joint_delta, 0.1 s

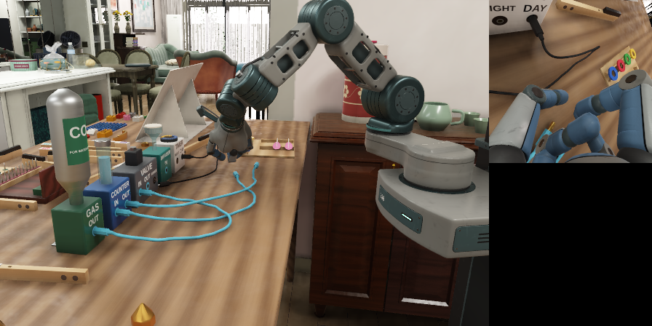R joints 75 -86 41 99 57 35 150, 488 -331 50, -2 -70 -71, -100 -5 8, 19, tips 0 -18 158, 21 0 125, 0 20 158, 23 0 99. Torso joints 520. Base. Camera 616 820 380, -14 -95 -29, -99 15 0

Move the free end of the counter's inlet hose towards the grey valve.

R490574532433516495400501t500500500i500500500m500500500r500500499
